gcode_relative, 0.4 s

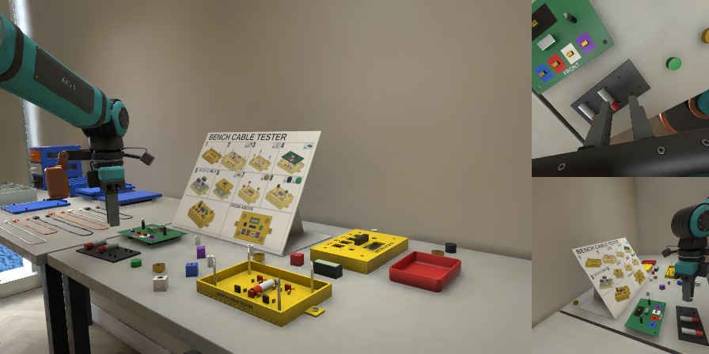R 416 397 83, 0 -1 -100, -15 -99 0, 24. Camera 160 -493 281, 61 78 -13, 79 -62 -3

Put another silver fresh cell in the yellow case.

G91 G1 X-18.1 Y56.3 Z-23.4 A0.1 B-0.1 C17.0 S24.3
